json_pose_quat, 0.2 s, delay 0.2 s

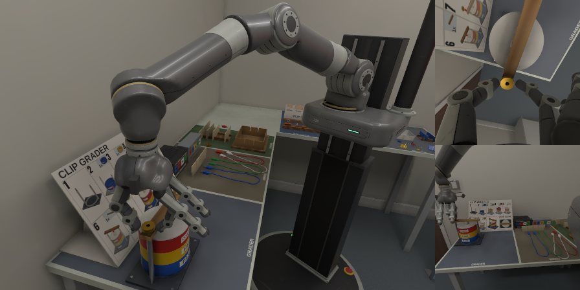R 792 -86 202, 0 0 -100, -70 71 0, 33, tips 0 -29 176, 30 124 157, 0 27 178, -30 125 157. Base. Camera 1002 323 601, -65 -64 -42, -72 69 5
{"arm": {"position": [0.792, -0.086, 0.202], "rotation": [0.001, 0.381, -0.925, -0.001], "gripper": 0.033, "thumb": [0.000, -0.029, 0.176], "index": [0.030, 0.124, 0.157], "middle": [0.000, 0.027, 0.178], "ring": [-0.030, 0.125, 0.157]}, "base": [0.000, 0.000, 0.000]}

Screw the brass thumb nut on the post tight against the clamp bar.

{"arm": {"position": [0.792, -0.086, 0.203], "rotation": [0.001, 0.451, -0.892, -0.001], "ring": [-0.030, 0.124, 0.157]}}
